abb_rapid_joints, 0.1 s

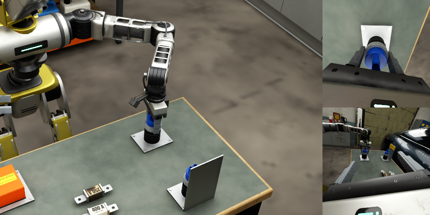R joints 31 40 13 118 -68 76 -50, 403 -190 304, 33 94 -7, 87 -27 42, 110. L joints 89 55 -83 95 -90 96 -62, 470 283 78, 0 0 -100, -98 21 0, 58. Torso joints 365. Base. Camera 1586 -510 1349, -61 45 -66, 53 84 8
T_ROB_R: MoveAbsJ [31.0,40.2,12.9,118.4,-68.1,75.8,-49.5], vmax, fine, tool0;
T_ROB_R: g_MoveTo 110.0;
T_ROB_L: MoveAbsJ [88.9,54.6,-83.5,95.1,-90.3,95.7,-61.5], vmax, fine, tool0;
T_ROB_L: g_MoveTo 58.3;
Set_torso [365.2];
Set_base [0.0,0.0,0.0];

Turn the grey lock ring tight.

T_ROB_R: MoveAbsJ [31.1,40.2,12.8,118.4,-68.2,75.8,-49.5], vmax, fine, tool0;
T_ROB_L: MoveAbsJ [88.5,54.7,-83.0,94.8,-90.4,96.0,-88.7], vmax, fine, tool0;
T_ROB_L: g_MoveTo 48.4;
Set_base [-0.1,0.0,0.0];
